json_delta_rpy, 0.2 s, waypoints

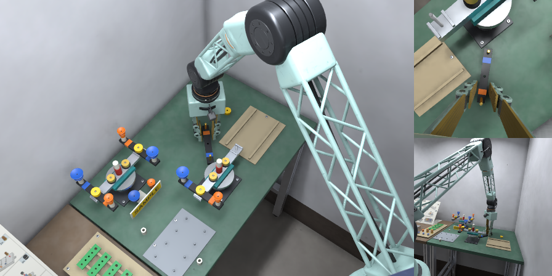R 775 -244 26, 0 0 -100, 72 69 0, 38. Base. Camera 240 432 1312, 34 -43 -84, -80 -60 -1

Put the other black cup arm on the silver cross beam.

{"arm": {"position": {"x": -0.1, "y": -0.1, "z": -0.3}, "grip": 0.07}, "base": {"forward": 0.1, "left": 0.1, "turn_left": 0.0}}
